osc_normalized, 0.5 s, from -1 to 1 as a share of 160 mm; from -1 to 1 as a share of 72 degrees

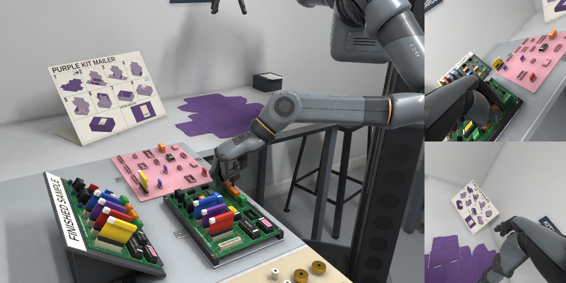R 507 -196 1239, 0 0 -100, 100 0 0, 96, tips 17 -13 122, 29 106 123, 6 107 125, -18 107 121. L 334 488 904, 8 3 -100, -87 -48 -8, 5, tips 16 -37 123, 24 -56 124, 6 -61 124, -14 -43 56. Base. Camera 159 1225 1342, 26 -88 -41, -96 -28 0

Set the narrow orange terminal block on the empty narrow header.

[0.000, 0.000, 0.000, 0.000, 0.000, 0.000, -1.00, 0.000, 0.000, 0.000, 0.000, 0.000, 0.000, 0.000, 0.000, 0.000, 0.000, 0.000, 0.000, -0.002, -0.002, -0.034, 0.000, 0.000, 0.000, 1.00, 0.000, 0.000, 0.000, 0.000, 0.000, 0.000, 0.000, 0.000, 0.000, 0.000, 0.000, 0.000, 0.000, 0.000, 0.000]
